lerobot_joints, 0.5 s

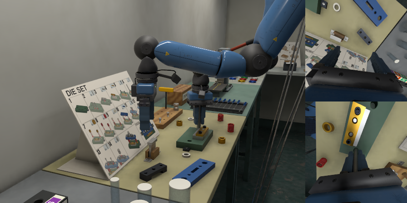R joints -28 0 93 0 -93 105, 394 -47 65, 0 0 -100, 97 23 0, 15. L joints 7 22 81 0 -103 -7, 565 271 162, 0 0 -100, 0 100 0, 94. Torso joints 807. Base. Camera 440 1158 450, 12 -96 -25, -99 -12 0
{"right_j1.pos": -28.2, "right_j2.pos": 0.1, "right_j3.pos": 93.0, "right_j4.pos": 0.1, "right_j5.pos": -93.3, "right_j6.pos": 104.8, "right_grip.pos": 16, "left_j1.pos": 6.6, "left_j2.pos": 22.1, "left_j3.pos": 81.3, "left_j4.pos": 0.0, "left_j5.pos": -103.3, "left_j6.pos": -6.6, "left_grip.pos": 100, "t1.pos": 806.8, "forward.pos": 0.0, "left.pos": 0.0, "turn_left.pos": 0.0}

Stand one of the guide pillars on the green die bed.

{"right_j1.pos": -28.0, "right_j2.pos": 0.6, "right_j3.pos": 89.2, "right_j4.pos": 0.1, "right_j5.pos": -90.0, "right_j6.pos": 104.6, "right_grip.pos": 0, "left_j1.pos": 6.5, "left_j2.pos": 22.5, "left_j3.pos": 80.4, "left_j4.pos": 0.0, "left_j5.pos": -103.0, "left_j6.pos": -6.5, "left_grip.pos": 100, "t1.pos": 806.3, "forward.pos": 0.1, "left.pos": 0.0, "turn_left.pos": 0.0}
